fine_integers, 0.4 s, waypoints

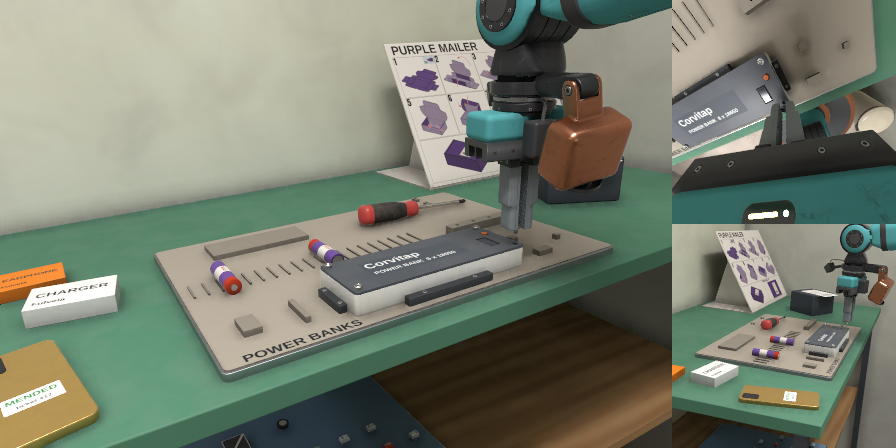R 402 -24 917, 0 0 -100, -27 -96 0, 7. Camera 25 431 1106, 82 -47 -32, -51 -86 -5
40249,-2376,91732,-31116,4313,-1,722

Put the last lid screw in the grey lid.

40168,-2262,91281,-31169,3837,39,0
